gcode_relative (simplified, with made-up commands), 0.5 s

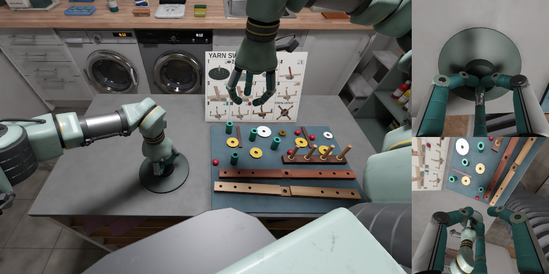R 420 -289 309, 0 0 -100, -85 52 0, 30, tips 0 -23 147, 20 12 146, -20 12 146. L 493 -44 35, 0 0 -100, 3 -100 0, 6, tips 0 10 133, 10 -6 133, -9 -6 133. Base. Head -24 50. Camera 100 -33 627, 59 -26 -77, -40 -92 0

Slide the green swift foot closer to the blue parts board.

T1 G91 G1 X15.2 Y-36.5 Z-35.2 A0.1 B0.1 C10.3 S65.9
T1 M100 (thumb) 0.0 -15.9 0.3
T1 M100 (index) 13.7 7.3 0.0
T1 M100 (middle) -13.7 7.3 0.0
T2 G91 G1 X-0.7 Y0.1 Z7.5 A0.0 B0.0 C0.0 S13.7
T2 M100 (thumb) 0.0 21.0 14.3
T2 M100 (index) 26.0 -14.6 22.3
T2 M100 (middle) -24.8 -15.2 22.4
